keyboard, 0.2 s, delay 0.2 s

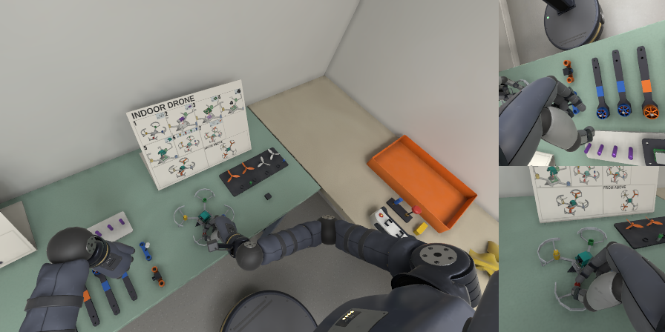R -14 810 256, -54 84 0, -4 -3 100, 0, tips 15 36 124, 16 56 125, 6 45 63, -10 43 56, -22 42 51. L -260 723 146, -44 82 37, -78 -55 31, 16, tips 15 -25 124, 15 -69 126, 7 -43 74, -10 -40 66, -21 -39 59. Base. Camera 845, 14 83 55, 99 -16 0

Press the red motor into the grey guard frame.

R> f3 L> x1
